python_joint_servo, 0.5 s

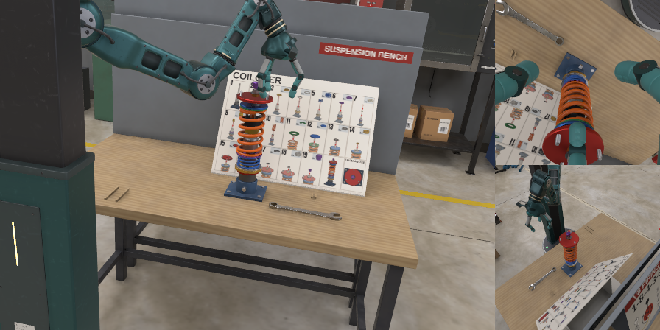R joints 45 59 88 -30 -114 -156, 419 -410 396, 0 0 -100, 0 100 0, 80, tips 0 -49 152, 41 24 153, -42 24 152. Torso joints 654. Base. Camera -887 -551 692, 92 14 -37, 18 -98 9
arm.servo_j([0.784, 1.034, 1.545, -0.523, -1.991, -2.719])
arm.gripper.move(0.080)
arm.move_thumb(0.000, -0.049, 0.152)
arm.move_index(0.041, 0.024, 0.153)
arm.move_middle(-0.042, 0.024, 0.152)
torso.move(0.654)
base.move(0.000, 0.000, 0.000)

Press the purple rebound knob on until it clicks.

arm.servo_j([0.811, 1.032, 1.547, -0.507, -1.984, -2.734])
arm.move_thumb(0.000, -0.048, 0.153)
arm.move_index(0.042, 0.024, 0.153)
arm.move_middle(-0.042, 0.024, 0.153)
